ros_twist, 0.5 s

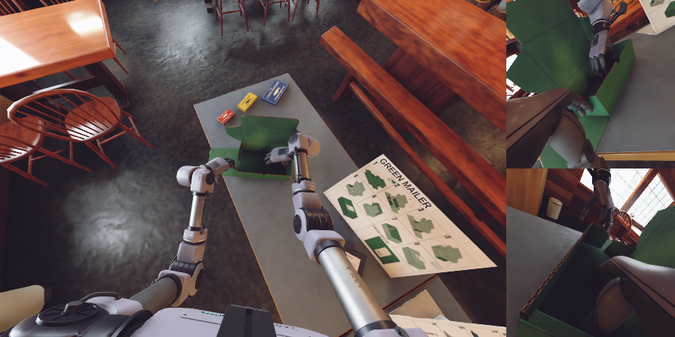R 557 -61 818, -5 1 -100, 5 100 0, 60, tips 15 9 124, 24 84 125, 5 85 125, -14 85 121, -36 85 109. L 467 172 851, 3 -9 -100, -83 55 -8, 90, tips 15 6 124, 25 -97 126, 5 -100 125, -15 -99 122, -39 -97 106. Base. Head 8 68. Camera 216 8 1613, 37 5 -93, 14 -99 0

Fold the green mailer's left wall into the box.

right_twist: {linear: {x: 0.000, y: 0.000, z: 0.000}, angular: {x: 0.00, y: 0.00, z: 0.00}}
right_gripper: {position: 0.064}
right_thumb: {thumb_x: 0.000, thumb_y: 0.000, thumb_z: 0.000}
right_index: {index_x: 0.000, index_y: 0.000, index_z: 0.000}
right_middle: {middle_x: 0.000, middle_y: -0.002, middle_z: 0.000}
right_ring: {ring_x: 0.000, ring_y: 0.000, ring_z: 0.000}
right_little: {little_x: 0.000, little_y: 0.000, little_z: 0.000}
left_twist: {linear: {x: -0.009, y: -0.088, z: 0.001}, angular: {x: -0.19, y: 0.31, z: -0.35}}
left_gripper: {position: 0.090}
left_thumb: {thumb_x: 0.000, thumb_y: 0.000, thumb_z: 0.000}
left_index: {index_x: -0.001, index_y: -0.002, index_z: -0.001}
left_middle: {middle_x: 0.000, middle_y: 0.001, middle_z: 0.000}
left_ring: {ring_x: 0.000, ring_y: 0.000, ring_z: 0.000}
left_little: {little_x: 0.000, little_y: 0.000, little_z: 0.000}
cmd_vel: {linear: {x: 0.000, y: 0.000}, angular: {z: 0.000}}
head: {pan: 0.00, tilt: 0.00}
